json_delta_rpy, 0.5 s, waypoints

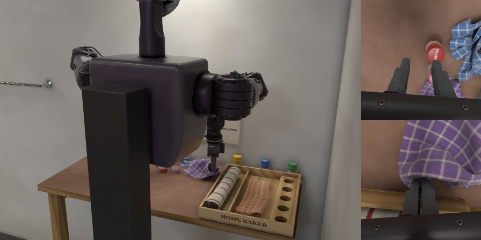R 539 29 49, 0 0 -100, 93 36 0, 2. L 454 265 162, 0 0 -100, 99 17 0, 30. Base. Camera -732 -539 672, 83 48 -28, 50 -87 0

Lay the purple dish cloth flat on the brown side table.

{"right": {"position": {"x": -53.6, "y": -1.1, "z": 41.4}, "rotation": {"roll": -0.1, "pitch": 0.2, "yaw": -20.1}, "grip": 0.03}, "left": {"position": {"x": 0.3, "y": 0.1, "z": -0.3}}}
